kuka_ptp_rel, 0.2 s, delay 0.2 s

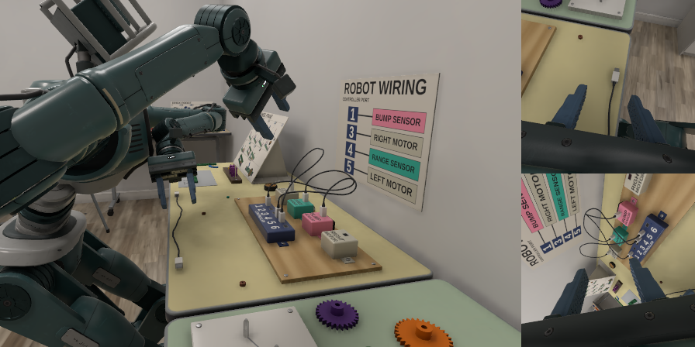R joints 129 90 -96 120 -62 68 -90, 405 -291 310, 54 56 -63, -56 -31 -76, 56. L joints 88 12 -95 136 -133 55 47, 224 -136 116, 10 -73 -67, -99 -3 -10, 56. Torso joints 259. Base. Camera 221 -890 359, 25 94 -24, 97 -25 1

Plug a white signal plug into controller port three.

R: PTP_REL {A1 0.38, A2 0.50, A3 0.41, A4 -1.94, A5 1.37, A6 2.00, A7 -0.36}
L: PTP_REL {A1 -0.81, A2 -1.03, A3 -1.33, A4 -1.78, A5 -1.06, A6 -1.56, A7 0.71}
SET_torso({t1 -2.2})
